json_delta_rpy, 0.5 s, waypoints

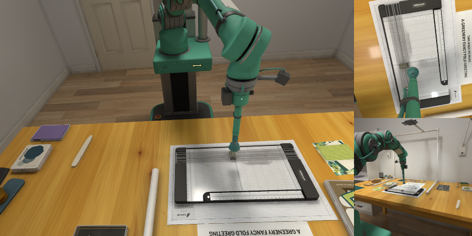R 786 192 88, 4 1 -100, 100 0 4, 40. Camera 1226 66 577, -77 -6 -64, -1 100 -8

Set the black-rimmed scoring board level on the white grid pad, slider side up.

{"arm": {"position": {"x": -52.8, "y": -14.8, "z": 58.8}, "rotation": {"roll": -0.1, "pitch": 0.4, "yaw": 0.0}}}
